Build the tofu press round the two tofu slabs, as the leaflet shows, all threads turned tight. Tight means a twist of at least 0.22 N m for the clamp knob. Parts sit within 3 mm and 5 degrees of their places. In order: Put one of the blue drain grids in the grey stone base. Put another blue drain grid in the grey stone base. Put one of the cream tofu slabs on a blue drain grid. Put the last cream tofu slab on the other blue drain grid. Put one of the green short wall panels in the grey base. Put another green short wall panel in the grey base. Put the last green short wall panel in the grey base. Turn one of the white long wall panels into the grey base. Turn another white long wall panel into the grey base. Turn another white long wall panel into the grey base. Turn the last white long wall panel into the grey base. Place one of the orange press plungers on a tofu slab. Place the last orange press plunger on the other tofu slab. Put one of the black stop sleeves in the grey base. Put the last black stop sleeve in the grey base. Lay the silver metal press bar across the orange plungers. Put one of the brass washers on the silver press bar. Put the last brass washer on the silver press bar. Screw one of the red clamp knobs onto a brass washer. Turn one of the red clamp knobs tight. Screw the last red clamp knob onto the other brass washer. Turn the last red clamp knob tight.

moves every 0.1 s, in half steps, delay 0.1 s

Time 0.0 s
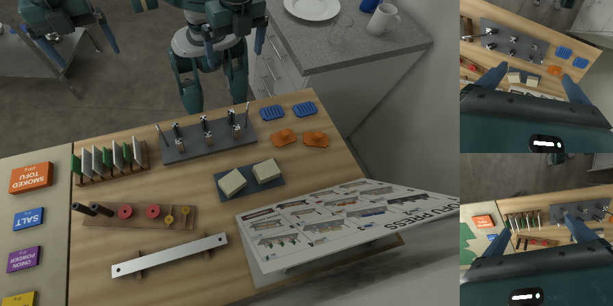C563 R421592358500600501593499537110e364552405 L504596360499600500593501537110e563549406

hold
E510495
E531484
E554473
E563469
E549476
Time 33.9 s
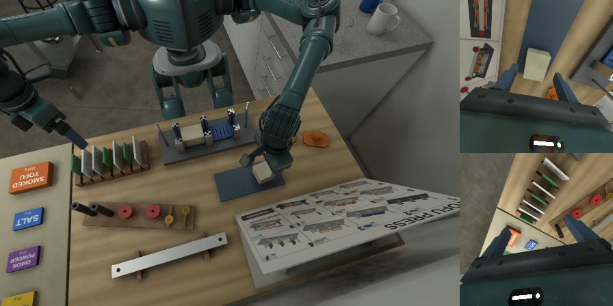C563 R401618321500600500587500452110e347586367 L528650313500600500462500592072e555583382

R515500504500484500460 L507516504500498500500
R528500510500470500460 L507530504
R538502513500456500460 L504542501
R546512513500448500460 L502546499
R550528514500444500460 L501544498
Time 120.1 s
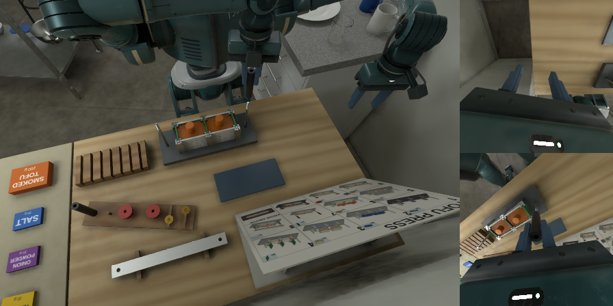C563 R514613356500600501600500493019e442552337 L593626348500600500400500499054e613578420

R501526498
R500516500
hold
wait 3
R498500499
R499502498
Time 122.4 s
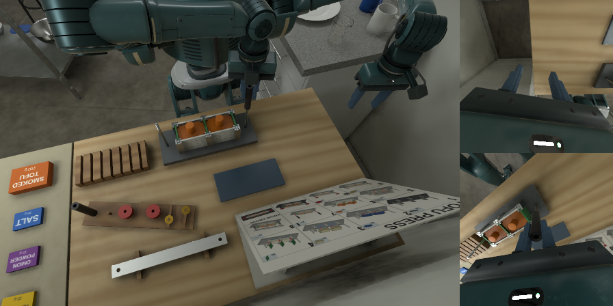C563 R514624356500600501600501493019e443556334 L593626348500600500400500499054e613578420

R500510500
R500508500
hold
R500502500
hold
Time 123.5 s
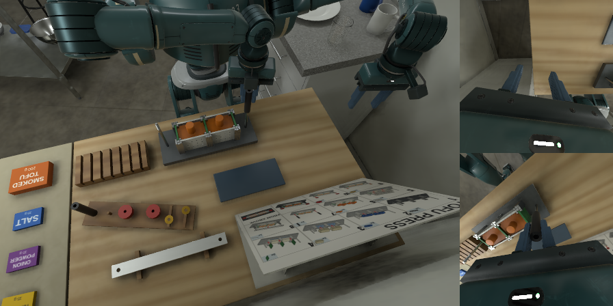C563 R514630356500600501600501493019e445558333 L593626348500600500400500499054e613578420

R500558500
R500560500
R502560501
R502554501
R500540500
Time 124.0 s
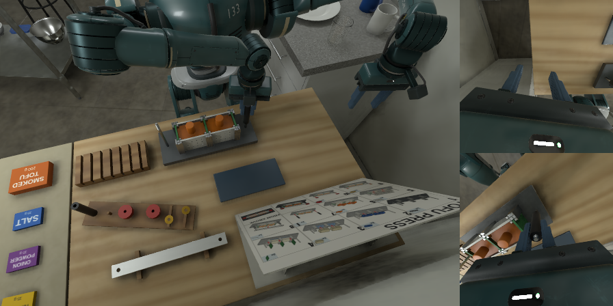C563 R514646356499600501600501493019e449564330 L593626348500600500400500499054e613578420

R501526498501500498510
R501512498501500498509
R500502500
hold
R500496500
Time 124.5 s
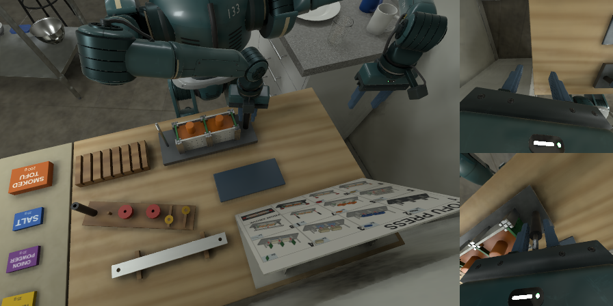C563 R514651356500600501600500493028e450566329 L593626348500600500400500499054e613578420

R500482500e498486508
R500462500
R500430500
R494404498499500502506
R482398491
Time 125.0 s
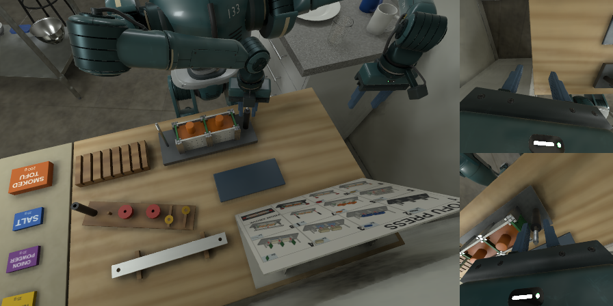C563 R514639356500600501600500493028e445559332 L593626348500600500400500499054e613578420

R464410479
R439438460500498500500e418482502
R414470444e399498496
R402490437e390516492
R396496433499498502500e387526497
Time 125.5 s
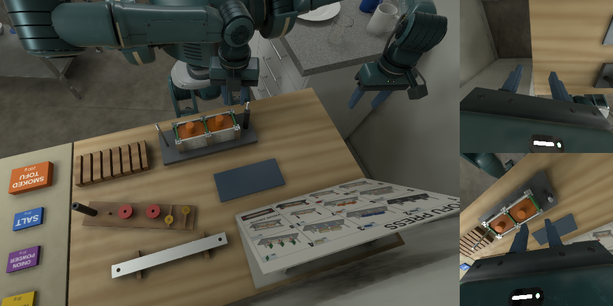C563 R498622346500600501600500494034e421557332 L593626348500600500400500499054e613578420

R396500433e389530504
R396502433499498502500e392534513
R395502431499498502500e398538521
R395502431499498502500e406542525
R394500433499498502500e415540530
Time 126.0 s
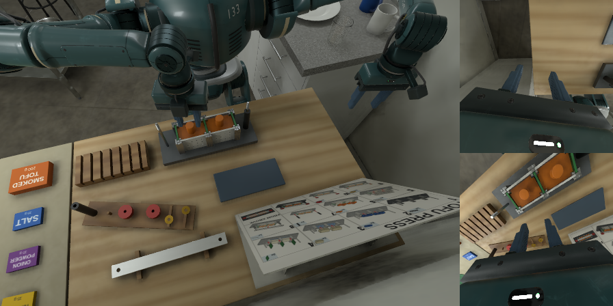C563 R469621327500600501600500496034e392567336 L593626348500600500400500499054e613578420

R394500433499498502500e424540533
R396502433499498502500e434540533
R396502433499498502500e445536534
R394502433499498502500
R394500433499498502500
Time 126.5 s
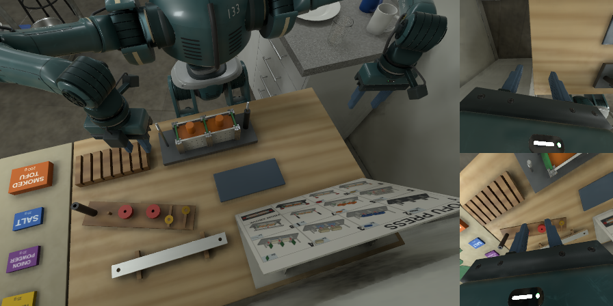C563 R441621309501600501600499498034e374578346 L593626348500600500400500499054e613578420

R394500433
R397502431499498502500
R397512431e486514513
R400526436499498502500e489512509
R418552445
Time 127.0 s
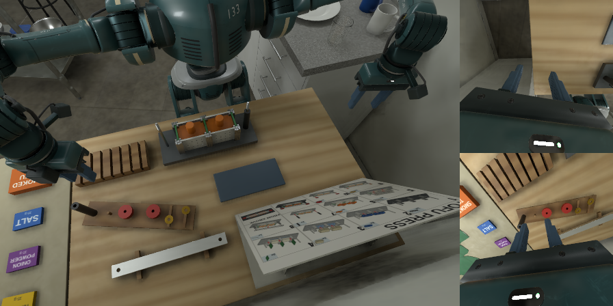C563 R412623291501600501600499500034e368584350 L593626348500600499400500499054e613578420

R441576460
R467568476
R487546488
R497522497
hold
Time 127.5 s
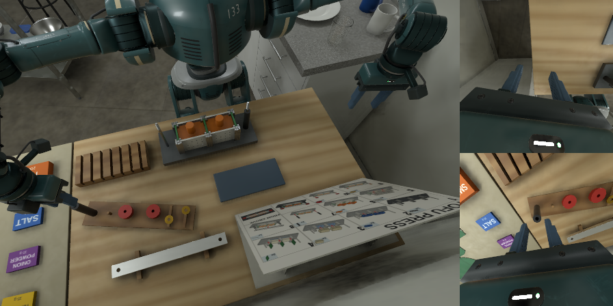C563 R401638284500600501600500501034e367589350 L593626348500600500400500499054e613578420

hold
hold
hold
R502508499
R504518499
R504534501
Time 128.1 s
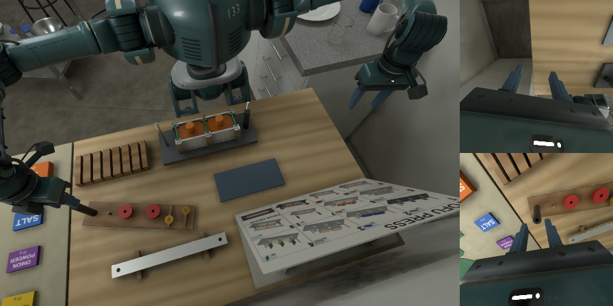C563 R401640284500600500600500501034e367589350 L593626348500600500400500499054e613578420

R502546501
R501552498
R500550500
R500536500
R500522500500498500466
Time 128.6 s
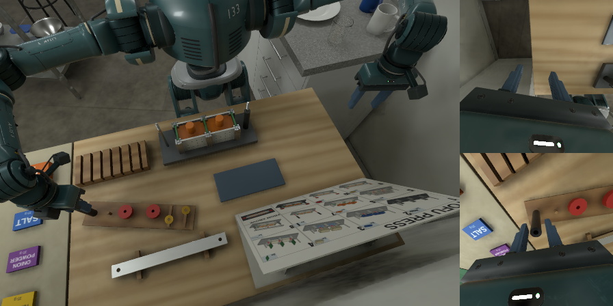C563 R401653284500600500600500501034e367593350 L593626348500600500400500499054e613578420

R500510500
hold
hold
R500498500
R500484500
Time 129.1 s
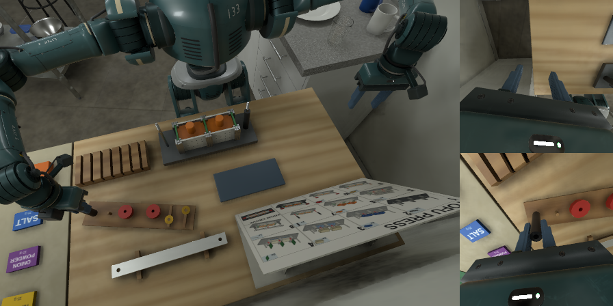C563 R401654284500600500600500502020e367593350 L593626348500600500400500499054e613578420

R500464500e498486506
R506434508e498480508
R515410519500498500500e497478510
R529400535500496500500
R542402549500494500500
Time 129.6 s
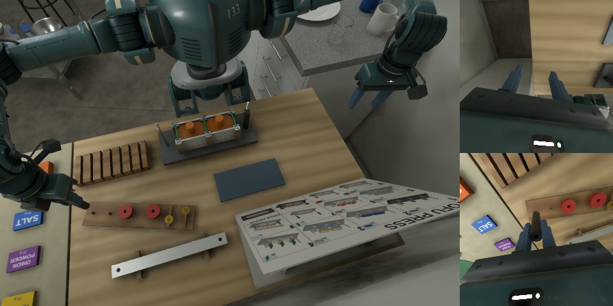C563 R405635288500600500600500503020e366588352 L593626348500600500400500499054e613578420

R551408560500492500500
R554414565502490501500
R557420570502490501500
R562426574502490501500e511466499
R569444580502490501500e511466499
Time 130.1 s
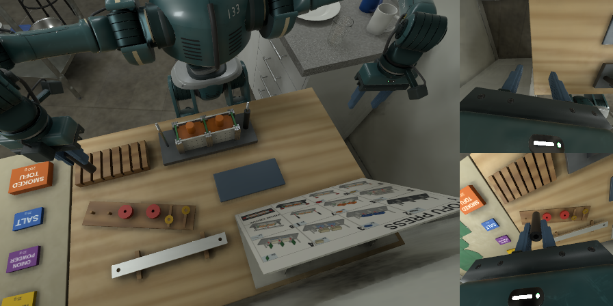C563 R420611306500600499599500512020e367581353 L593626348500600500400500499054e613578420

R573464585500488500500e514470496
R575484588501488498500e514476494
R577496588502488499500e519470491
R575502586502488499500
R567504577502488499500
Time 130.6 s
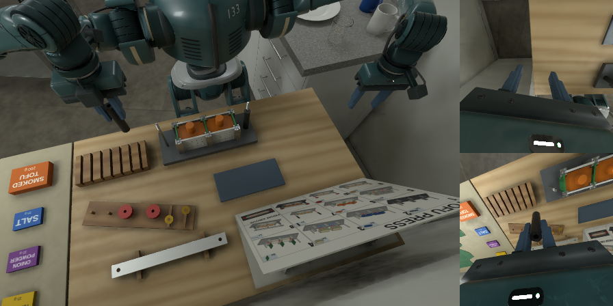C563 R441606330499600499597501523020e372573351 L593626348500600500400500499054e613578420

R550514558502492499500
R532520534501496498500
R516516515
hold
hold
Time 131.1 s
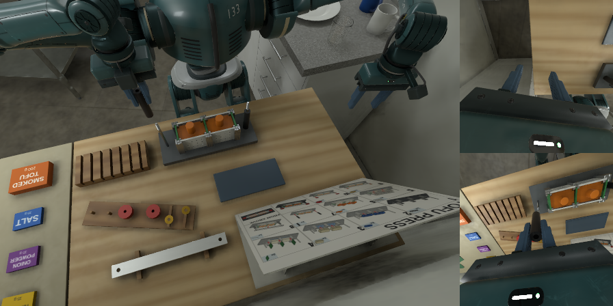C563 R448609339500600500596500527020e375570348 L593626348500600500400500499054e613578420

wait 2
R507514498502498501500
R512528495
R508532494502500501500e502504494
R503530497e496506499
R500518500
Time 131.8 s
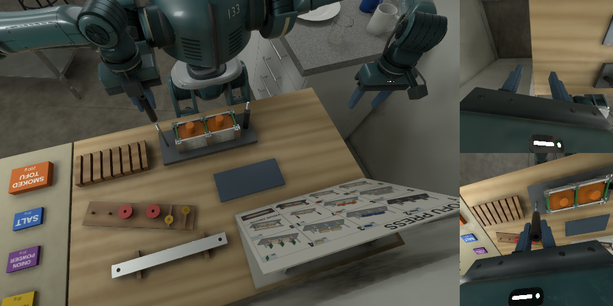C563 R450615338500600501596500527020e376571347 L593626348500600500400500499054e613578420

hold
hold
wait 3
R500502500
R499506498
R499508498
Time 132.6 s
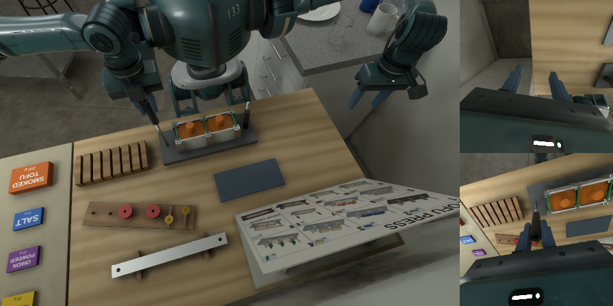C563 R450617338500600501596500527020e376572347 L593626348500600500400500499054e613578420

R500508500
R502510501
R500510500
R500510500
R500510500
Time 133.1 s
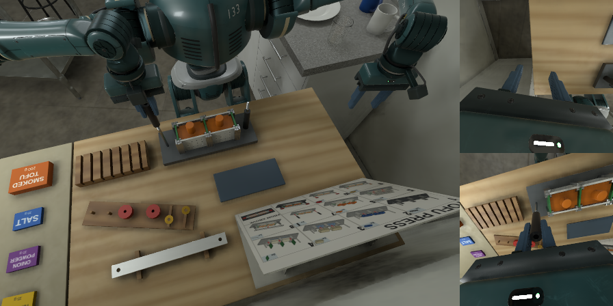C563 R450620338500600501596500527020e376573346 L593626348500600500400500499054e613578420

R500510500
R500510500
R500510500
R500510500
R500510500
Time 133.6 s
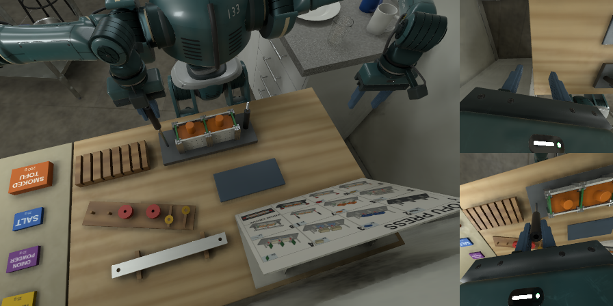C563 R450623338500600501596500527020e376574346 L593626348500600500400500499054e613578420

R500510500
R500510500
R500510500
R500510500
R500508500
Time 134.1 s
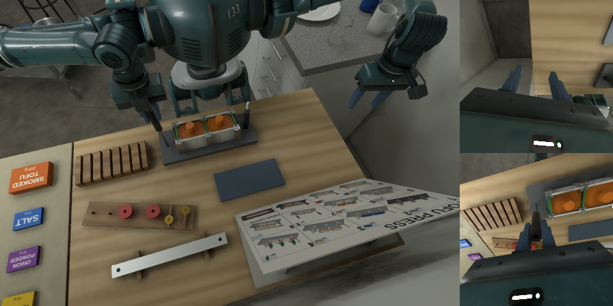C563 R450625338500600501596500527020e375575346 L593626348500600500400500499054e613578420

R500500500
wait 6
R502500501
R504500501
R501502502
R499502504
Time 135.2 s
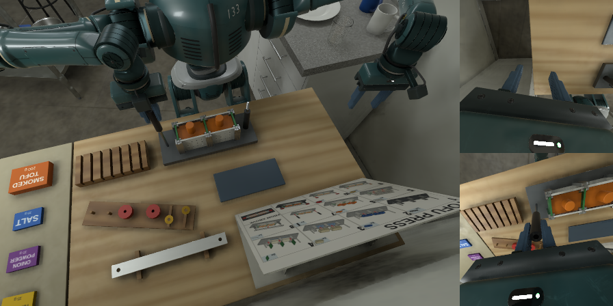C563 R450625338499600501596500527020e376575345 L593626348500600500400500499054e613578420

R497502503
R496500501
R497500497
R497500495502500501500
R501502496
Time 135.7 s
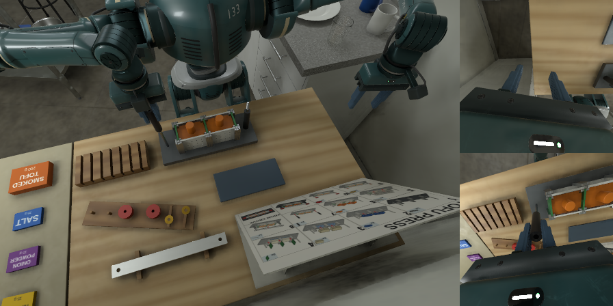C563 R449626338501600502596499527020e375576346 L593626348500600500400500499054e613578420

R503502497
R504502499
R504502501
R501502502
R499502502
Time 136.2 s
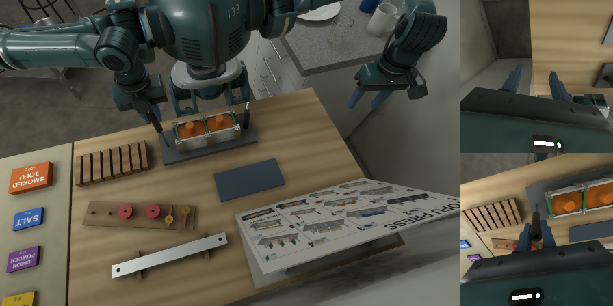C563 R450626338500600502596500527020e376575345 L593626348500600500400500499054e613578420

R498500499
hold
hold
hold
R500510500
R500522500
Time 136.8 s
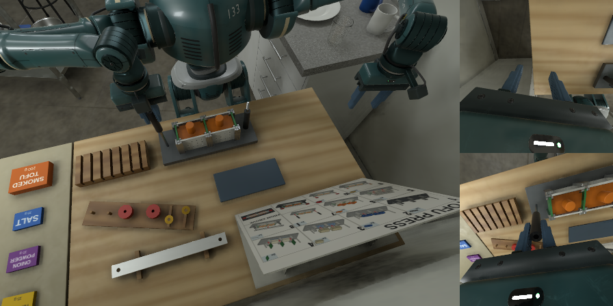C563 R450626338500600502596499527020e375576345 L593626348500600500400500499054e613578420

R500538500
R500550500
R500558500
R501562498
R500560500e502516492
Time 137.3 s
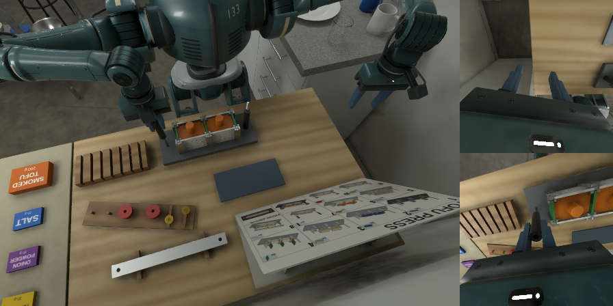C563 R450639338500600502596500527020e375582343 L593626348500600500400500499054e613578420

R501554498
R501542498
R501526498500500500510
R501512498500500500509
hold
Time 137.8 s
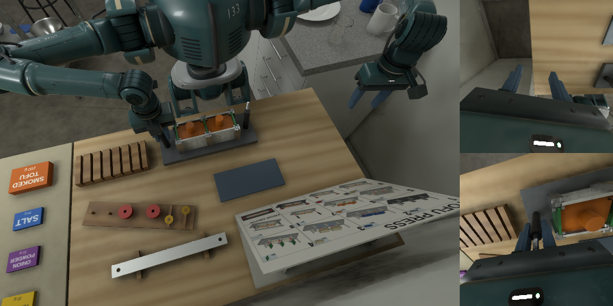C563 R450651338500600502596499527029e375585342 L593626348500600500400500499054e613578420

hold
R499496502
R500482500
R500466500
R501442498500502500500
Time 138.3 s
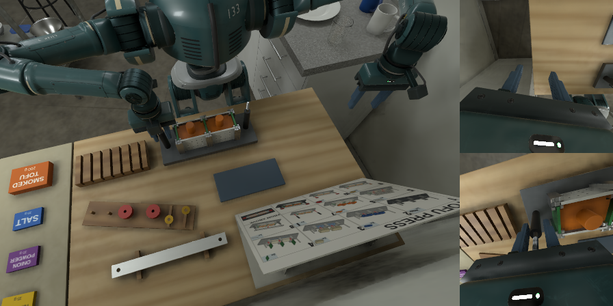C563 R450647338500600502596499527029e375584342 L593626348500600500400500499054e613578420

R500428492500506500518
R505442466500520500500e505474504
R509466438500534500500e517478492
R513486410500548500500e526486480
R516498392500560500500e535490472
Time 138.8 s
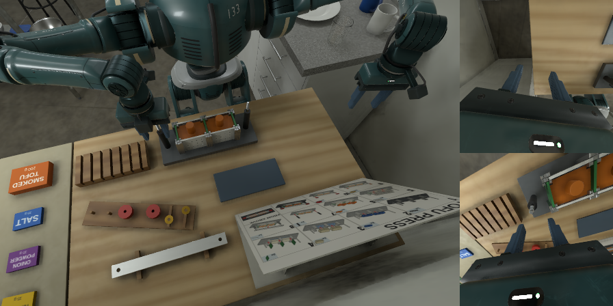C563 R451634325501600502600499502047e378578341 L593626348500600499400500499054e613578420

R518502385500566500500e542490468
R519500383498566499500e549490466
R517500382498566499500e554492465
R517502382498566499500
R517502382498566501500
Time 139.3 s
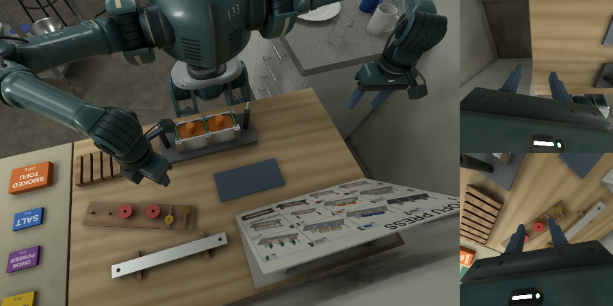C563 R456634292501600501582500442047e392576332 L593626348500600499400500499054e613578420

R519502383498566501500
R519504383498566499500
R517510388498562499500
R514532408498550499500
R511554432498538501500
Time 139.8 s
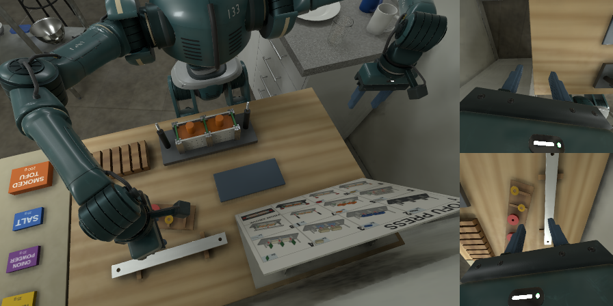C563 R460637262501600501536501407047e415580322 L593626348500600499400500499054e613578420

R505554462498522501500
R502542486
R501524496498502499500
R500508500500500500500
hold
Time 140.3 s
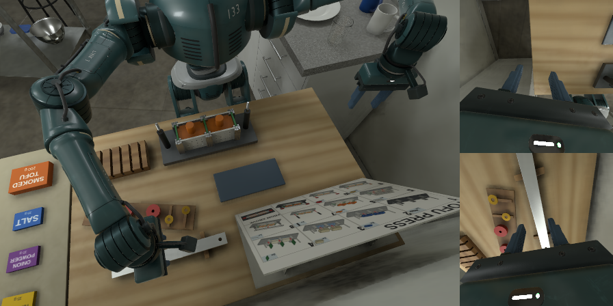C563 R461646257500600500527500404047e420586320 L593626348500600500400500499054e613578420

hold
hold
R497508495
R494518490
R498532493
R499542498500502500500e502512499
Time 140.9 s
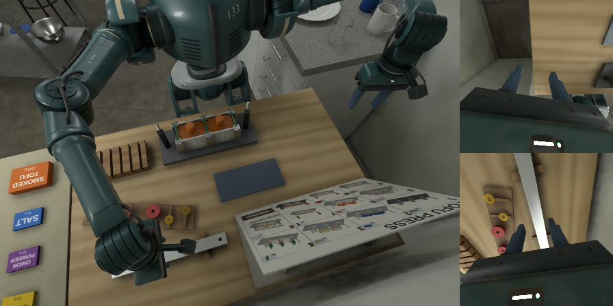C563 R460650255500600500527500404047e421588319 L593626348500600500400500499054e613578420

R500550500
R500552500
R500552500
R498546499
R500534500
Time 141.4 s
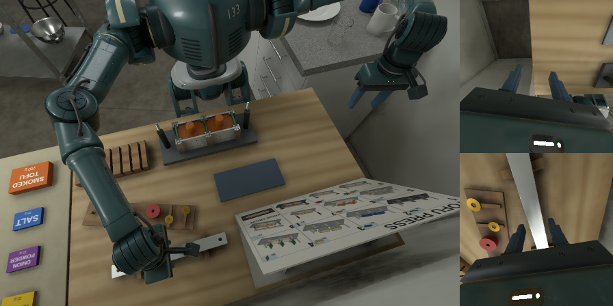C563 R460664256500600500526500404047e422594318 L593626348500600500400500499054e613578420

R500522500500500500460
R500510500498500499460
R500502500500500500460
hold
R500496500
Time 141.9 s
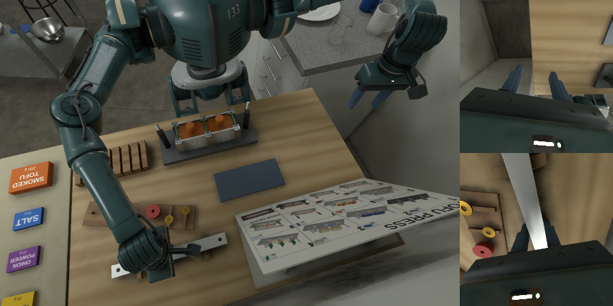C563 R460667256500600500526500404030e422596318 L593626348500600500400500499054e613578420

R500482500
R500460500
R500424500
R499394502
R501380504
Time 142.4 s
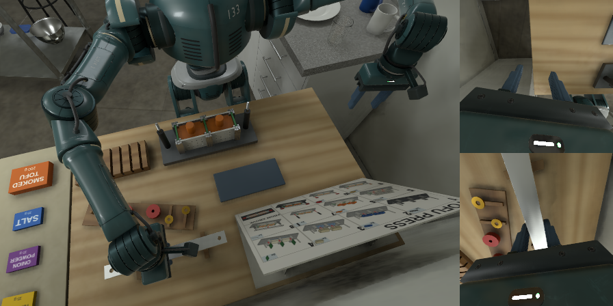C563 R460652256500600500526500403030e421588319 L593626348500600500400500499054e613578420

R503380511
R509396534
R515418563e460440524
R520452589498500501500
R525480609
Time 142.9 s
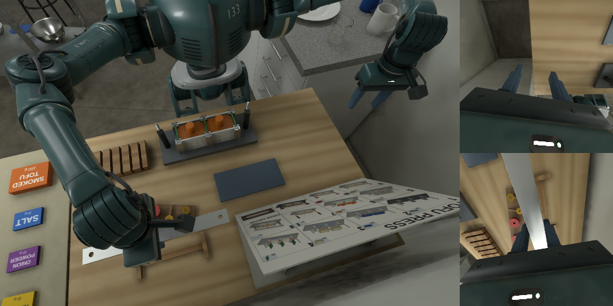C563 R463627269500600499526499403030e413573325 L593626348500600500400500499054e613577420

R528494620
R530498621
R530500621e471478523
R528500622e479476521
R528500622e487478517
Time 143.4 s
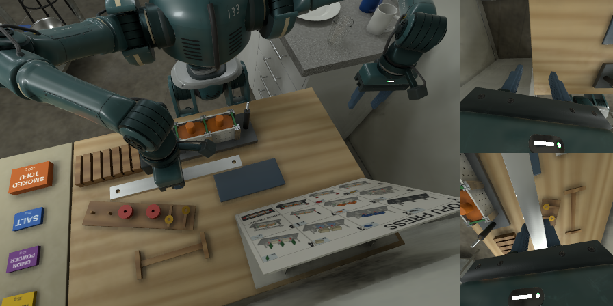C563 R471627302499600499526499403030e402567331 L593626348500600500400500499054e613578420

R530500621e498476514
R532502621e509474511
R531502623501498498500e518472509
R529500618e524472509
R526504607e533472507
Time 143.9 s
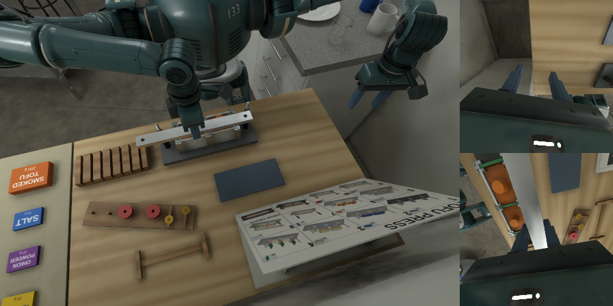C563 R479627335500600499526499404030e405559335 L593626348500600500400500499054e613578420

R521512581
R515518550
R507514525
hold
hold
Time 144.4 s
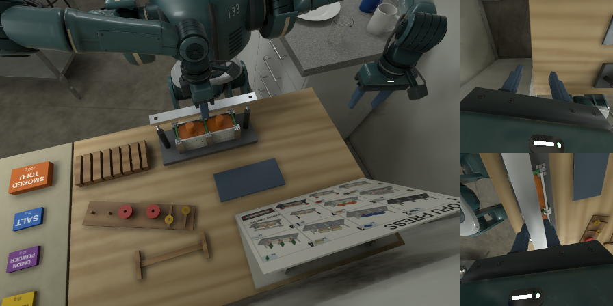C563 R482630348500600500526500404030e411556335 L593626348500600500400500499054e613578420

R500500500
hold
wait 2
R498498499
R494500498502502501500
R492502498504502501500
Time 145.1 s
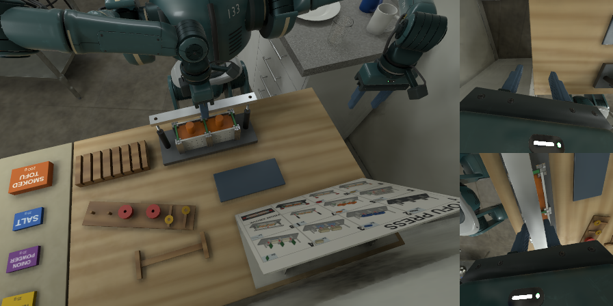C563 R481630348500600501526501403030e410557334 L593626348500600500400500499054e613578420

R494506498
R496508499
R500508500
R500508500
R500510500
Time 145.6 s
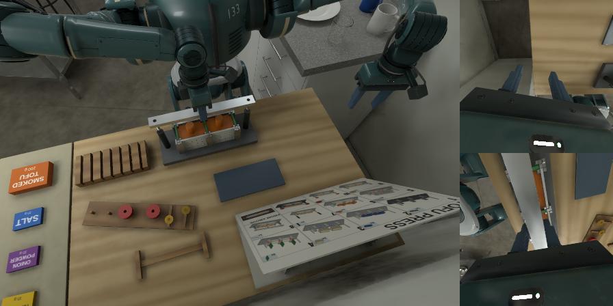C563 R481633347500600502526502403030e409558334 L593626348500600500400500499054e613578420

R500510500
R500510500
R500510500
R500508500
R500508500
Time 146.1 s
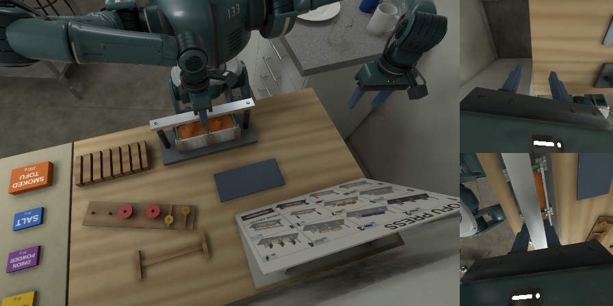C563 R481636347500600502526502403030e410559333 L593626348500600500400500499054e613578420

R500510500
R502510501
R502508501
R500508500
R498510499
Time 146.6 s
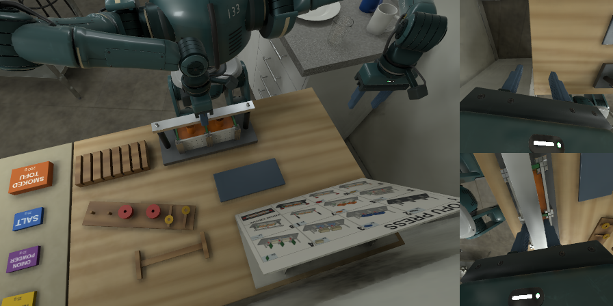C563 R481639347500600502526502403030e411560332 L593626348500600500400500499054e613578420

R500510500
R500510500
R500510500
R500510500
R500498500500500500500
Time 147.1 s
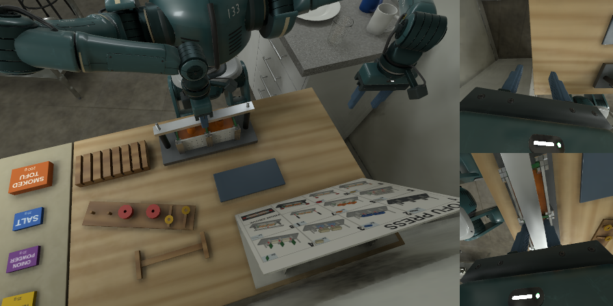C563 R481641347501600502526502403030e411561331 L593626348500600499400500499054e613578420

hold
hold
hold
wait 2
R500498500499500502500
R500500500
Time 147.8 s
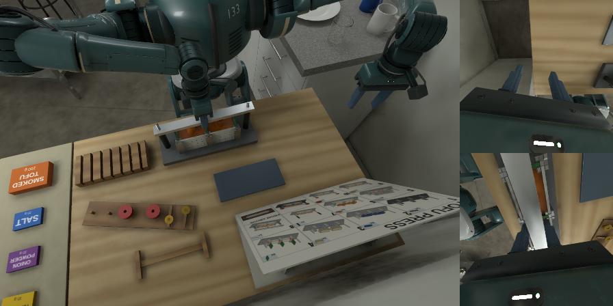C563 R481641347500600502526502403030e411561331 L593626348500600500400500499054e613578420

R500502500
R498504499
R498506499
R500506500
R502504501
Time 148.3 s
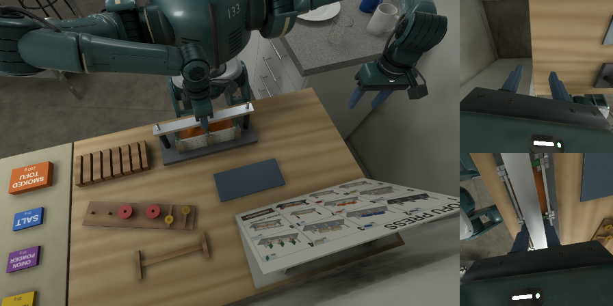C563 R480642347499600501526502403030e412562330 L593626348500600500400500499054e613578420

hold
hold
R500502500501502498510
hold
hold
hold
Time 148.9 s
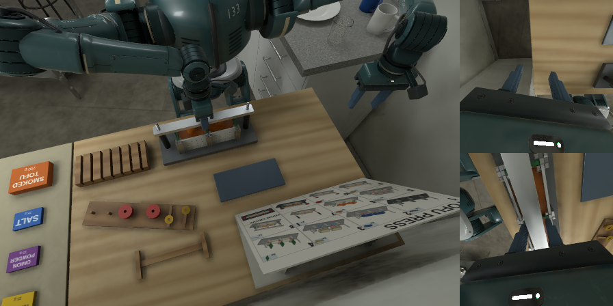C563 R480642347499600502525502403040e412562330 L593626348500600500400500499054e613578420

R500494500
R500478500
R498462493500496500495
R494454477500488500500
R489458451500476500500
